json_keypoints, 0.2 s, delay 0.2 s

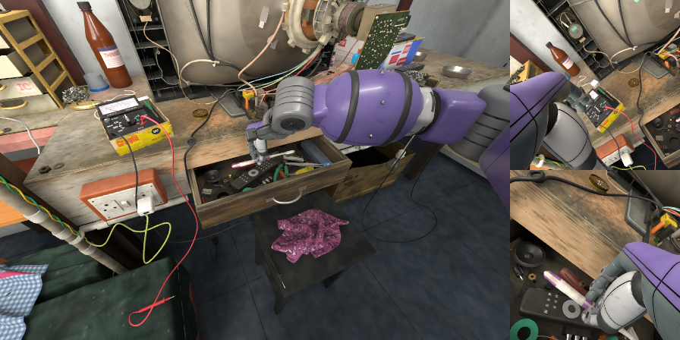R 588 -184 99, 0 0 -100, 100 7 0, 8, tips 16 35 124, 21 58 126, 4 57 125, -12 55 122. L 475 34 471, 0 0 -100, -100 0 0, 96, tips 15 12 123, 21 -106 124, 4 -106 125, -13 -107 122. Camera 228 -30 446, 65 -26 -71, -37 -93 0
{"right": {"points": [588.7, -184.0, 218.9, 574.5, -185.3, 98.9, 602.3, -183.3, 98.9], "thumb": [15.7, 34.6, 124.4], "index": [20.8, 58.1, 125.5], "middle": [3.7, 56.7, 125.2], "ring": [-12.4, 55.0, 122.1]}, "left": {"points": [474.8, 33.7, 590.7, 416.7, 33.7, 470.7, 532.7, 33.7, 470.7], "thumb": [15.0, 12.0, 123.1], "index": [21.1, -105.7, 124.2], "middle": [4.0, -106.2, 125.3], "ring": [-12.5, -106.9, 121.5]}}

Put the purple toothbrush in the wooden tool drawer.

{"right": {"points": [588.6, -184.1, 208.8, 578.5, -184.9, 88.8, 598.5, -183.5, 88.8], "thumb": [14.9, 46.4, 120.4], "index": [20.6, 50.7, 123.3], "middle": [3.9, 54.0, 124.1], "ring": [-12.0, 53.0, 121.1]}, "left": {"points": [474.7, 33.7, 590.7, 416.7, 33.8, 470.7, 532.7, 33.8, 470.7]}}
